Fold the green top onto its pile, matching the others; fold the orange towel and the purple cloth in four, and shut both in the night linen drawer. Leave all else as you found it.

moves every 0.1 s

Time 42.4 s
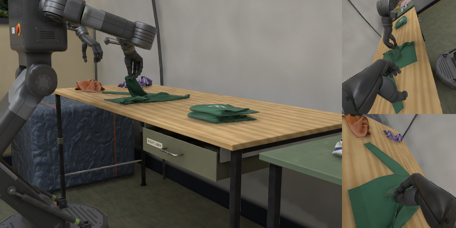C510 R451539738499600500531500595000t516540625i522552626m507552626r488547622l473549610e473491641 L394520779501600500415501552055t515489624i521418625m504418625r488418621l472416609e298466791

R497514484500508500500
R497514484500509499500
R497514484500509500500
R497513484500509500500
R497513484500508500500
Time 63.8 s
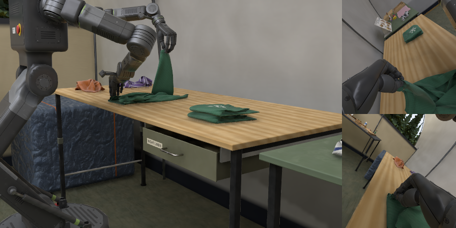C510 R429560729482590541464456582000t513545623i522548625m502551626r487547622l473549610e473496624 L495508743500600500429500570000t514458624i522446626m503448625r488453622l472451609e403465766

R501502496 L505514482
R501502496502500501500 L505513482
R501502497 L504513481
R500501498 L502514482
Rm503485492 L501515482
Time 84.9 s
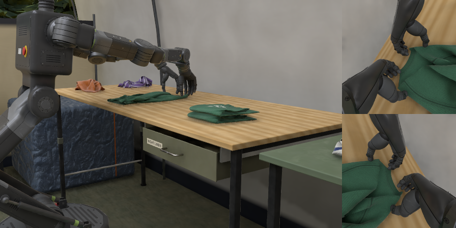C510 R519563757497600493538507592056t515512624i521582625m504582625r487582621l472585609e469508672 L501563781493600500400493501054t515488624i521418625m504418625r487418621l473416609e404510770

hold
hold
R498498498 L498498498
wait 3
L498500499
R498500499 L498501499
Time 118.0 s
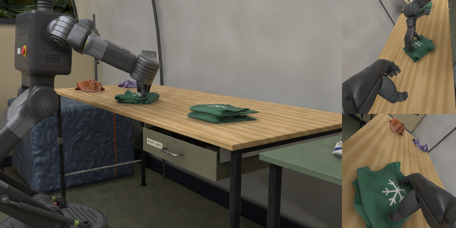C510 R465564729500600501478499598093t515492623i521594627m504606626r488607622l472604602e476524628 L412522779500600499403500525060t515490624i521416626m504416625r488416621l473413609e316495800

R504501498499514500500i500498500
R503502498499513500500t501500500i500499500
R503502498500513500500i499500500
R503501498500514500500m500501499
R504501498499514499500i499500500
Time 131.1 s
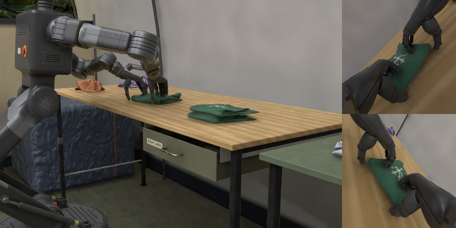C510 R483562705505598517525482595066t515506624i521587625m504587625r488588621l473589609e476501597 L459562727516599506407517468066t515493624i521413626m504413625r488412621l473410609e380531779

hold
hold
L499499501
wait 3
L499500500
R499501501 L499501500
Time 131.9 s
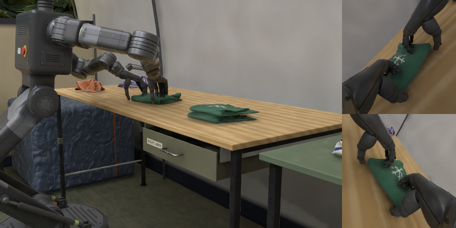C510 R483562705505598517525482595066t515506624i521587625m504587625r488588621l473589609e476501597 L459562728516598506407517468066t515493624i521413626m504413625r488412621l473410609e380531779

R499502501 L499502500
R499503501 L499502500
R499502501 L499503501
R499503501 L500503501
R499503501 L500502501
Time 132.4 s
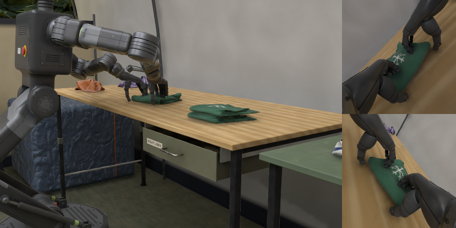C510 R483564706505598517525482595066t515506624i521587625m504587625r488588621l473589609e476502598 L459564728516599506407517468066t515493624i521413626m504413625r488412621l473410609e379532779

R499503501 L499502500
R499503501 L499502500
R499503501 L499503500
L500503501
R499503500t500501500
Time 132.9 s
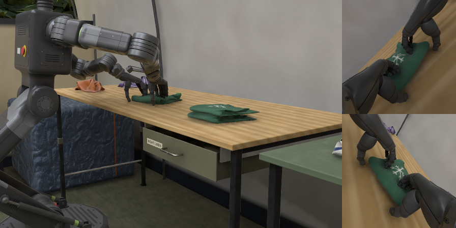C510 R483564706505598517525482595067t515506624i521587625m504587625r488588621l473589609e477503598 L459564728516599506407517468066t515494624i521413626m504413625r488412621l473410609e379532779

hold
L499502501
hold
hold
hold
Rt501501501
Ri500500501m499500500 Li501500499
hold
hold
hold
hold
Ri500500499m501500500 Lt501501500i500500501
hold
Rt501501500
Ri500501500 Li499500500
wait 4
Ri500498500m500499500r500498500 Lt501498500i500501500m500502500r500502500l499502500
Rt500504500i500495500m500495500r500495500l500496500 L500503501t500495500i500505500m500505500r500505500l499505500
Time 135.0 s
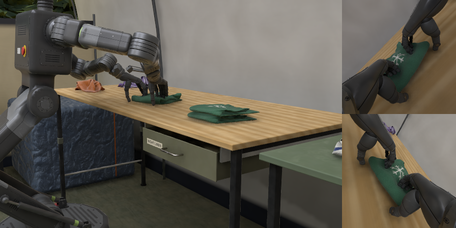C510 R483564706505598517525483595066t515506625i521587625m504587625r488587621l473589609e477502598 L459564728516599506407517468066t515494624i521413625m504413625r488412621l473411609e379532779

R500504502i500495500 L501503501t500494500r500505500l500505500
Ri500495500m500495500r500495500l500497500 Li500505500m500505500r500505500l500505500
R500503503i500495500m500495500r500495500l500496500 L502502502i500505500m500505500r500505500l500505500
R500503503t500505500i500495500m500495500r500495500l500496500 L503502502t501494500i500505500m500505500r500505500l500505500
R501503503i500495500m500495500r500495500l500496500 Li500505500m500505500r500505500l500505500
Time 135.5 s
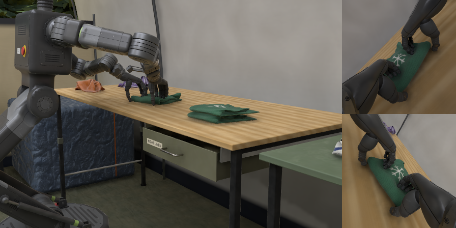C510 R483564707505598517525483595059t515507624i521581625m504580625r488579622l473582609e477503599 L460564728516599506407517468055t515490624i521420625m504421625r488420621l473420609e379532779

Rt500505500i500495500m500495500r500495500l500496500 L502502502t500494500i500505500m500505500r500505500l500505500
R500503502t500505500i500495500m500495500r500495500l500496500 Lt500495500i500505500m500505500r500505500l500505500
R500503502t500506500i500495500m500495500r500495500l500496500 L502502502t500495500i500505500m500505500r500505500l500505500
R500503502t500506500i500495500m500495500r500495500l500496500 Lt500495500i501505500m500505500r500505500l500505500
R500503502t500506500i500495500m500495500r499495500l500496500 L501502501t500495500i501505500m500505500r500505500l500505500
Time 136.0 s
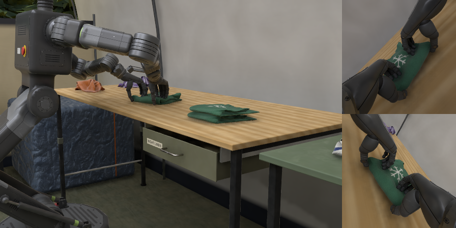C510 R484564708505598517525482595048t515512624i521575625m504574626r488572622l473576609e477503600 L461565729516599506407517468043t515485624i521427626m504428625r488428622l473428609e380532779

R500503502t500506500i500495500m500494500r499495500l500496500 L501503501t500495500i500506500m500505500r500505500l500505500
R500503502t500506500i500495500m500494500r500495500l500496500 L502502501t500495500i500506500m500505500r500505500l500505500
Rt500506500i500494500m500494500r500495500l500496500 L502502502t500494500i500506500m500505500r500505500l500505500
R500504501t500506500i500494500m500494499r500495500l500495500 Li500507500m500506500r500505500l500505500
R500504501t500505500i500494500m500494499r500495500l500495500 L501502501t500495500i500507499m500506499r500505500l500505500
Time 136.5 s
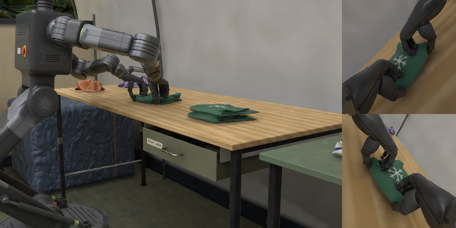C510 R484564709505598518525481595034t515520624i521569626m504568626r487564622l473569609e477503601 L462565729516598506407517468030t515480624i521435626m504435626r488435622l473436609e380532778

R499504501t500505500i500493500m500494500r500495500l500495500 L501503501t500495500i500507499m500506499r500505500l500505500
R499504501t500505500i500493500m500495500r500495500l500495500 Lt500495500i500507499m500506500r500505500l500505500
R500504500t500506500i500492499m500494500r500494500l500495500 L500503501t500494500r500506500l500505500
R500505500t500506500i500491499m500494500r500494500l500494500 L501503501t500494500i500506500m500505500r500506500l500505500
R500505500t500506500i500496499m500494500r500494500l500494500 Lt500493500i500506500m500506500r500506499l500505500
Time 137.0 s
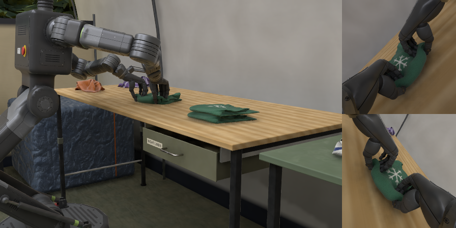C510 R484564710505598518525481595022t515526625i521562626m504562626r487556622l472560610e478504602 L464565729517598506407518468018t515475625i521441626m504442626r488442622l473444609e380532778

R499505500t500507500m500498499r500494499l500494500 L500503501t500492500i500507500m500506500r500507499l500505500
R499505499t500508499r500493499l500494500 Lt500491499i500508499m500502499r500506499l500505500
R499504499t500509499l500494500 Lt500496499i500509498r500506500
Rt500508499l500494500 Lt500489497m500504498r500506500
Rt501515496i499491498m500496499r501505500l500504500 Lt502472491i498515494m501509497
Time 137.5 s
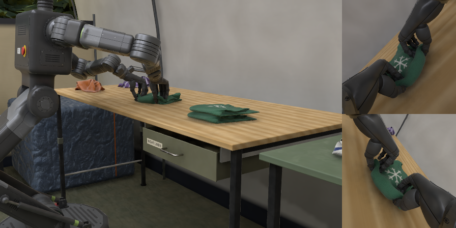C510 R484564711505598518525481595016t515532625i521562626m504561625r487549622l472551610e478504603 L464564730517598506407518468012t516472625i522447626m504445625r487449623l472451609e381532778

Rt503530488i499482494m500491497r501505500 L498503500t504458481i497522489m501512495r501507497
Rt505542477i499474489m500487495r501503499l501505499 Lt505456476i497525486m501513493r502508496
Rt505539477i499474488m501487494l500501500 Lt505457476
Rr500498499l500499500 Lm500512494
Rt506538478 Li497527486m499513494
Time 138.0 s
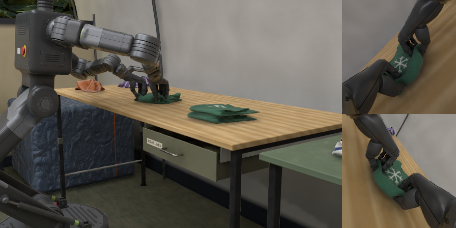C510 R484564711505598518525481595006t515539623i519561626m505559625r487555622l472555609e478504603 L464564729517598506407518468003t516465624i521447626m506448625r488453621l473451609e381532778

Ri500473488m500487494r500497500 Li497528486
Rl500499500
Rt506538477 Lt505457476
Lm499514493
hold
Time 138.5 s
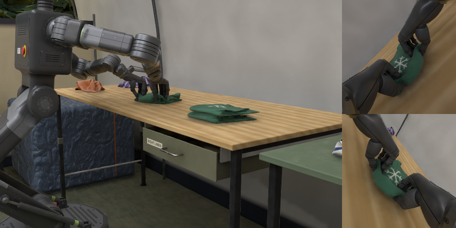C510 R485564711505598518525481595006t516539623i522560626m504559625r487555623l472554609e478504603 L464564729517598506407518468003t516466624i522447626m505448625r488453621l473451609e381532778

Li496528486
Lt505456476i496529485
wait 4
Lm504514493
R499502498499501500500 L498502501
R499498497499502500500 L498497502500500500500t505455475
R499494497499503500500 L498493503500501500500i496529485
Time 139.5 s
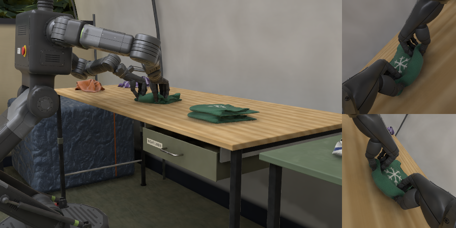C510 R485564711505598518526481595006t516539623i522560626m504559625r487555623l472554609e478504602 L464564729517598506407518468003t516466624i522447626m501449625r488454621l473451609e381532778

R499491497500503500500 L499490503500501499500
R499489498500503500500 L499488502
R499488498501503500500 L499487501500501498500
R499487499501504500500m501487495 L500487502
R500486500500504500500 L502487504500502499500
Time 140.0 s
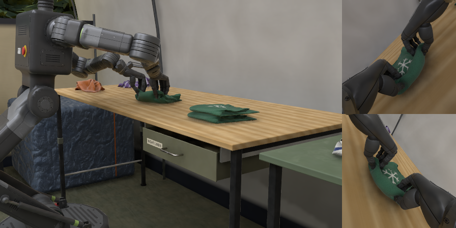C510 R485559709506598519532480593006t516539623i523560626m504559625r487555623l472554609e477503600 L464558730519598506407520470002t516466624i522447626m501449626r488455621l473451609e380530780

R502485501500504500500r500497499 L503486505500502500500
R503485502500504500500t505539477i497473488m500486494l500499500 L504485505500502500500
R503485502499504500500 L504485505500502500500
R502485502499504500500r501497499 L504485505500502500500
R502485502500504499500i498472488r501497499 L504485505500502500500t505455475
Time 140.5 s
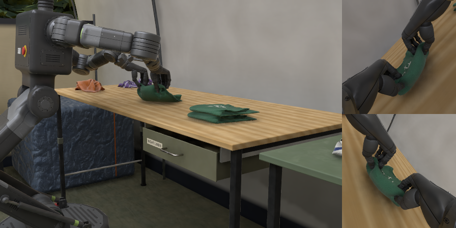C510 R486552710507598518538481590006t515539623i521560626m503558626r487554622l472553609e478501601 L467551733519598505406520474002t516466624i522447626m501449626r488455621l473451609e382526782

R502485502500504499500t506540477 L504485505500502500500e504489505
R503485502500505500500i498472487r500497499 L504486505500502500500e503489505
R503485502500505500500t506541476i497472487m501486493r500496499l500499500 L504486505500502500500e503490504
R502485501500504500500 L504485504500502500500e502491503
R502485501500504499500 L504485504500502500500
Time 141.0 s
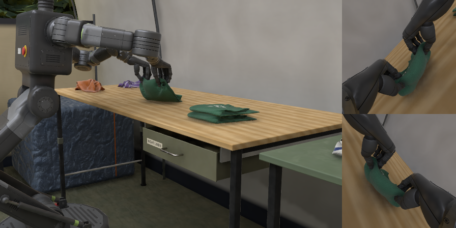C510 R488544711509598517545481587006t515539624i521560627m503558626r487553623l472552609e479499602 L469544735519598504405520477002t516465624i522447626m501449626r488455620l473451609e383521784

R503485501500504500500 L504485504500502500500
R503486502499504500500 L504486505500502500500
R502487502500504500500 L503488504
L501493503
hold
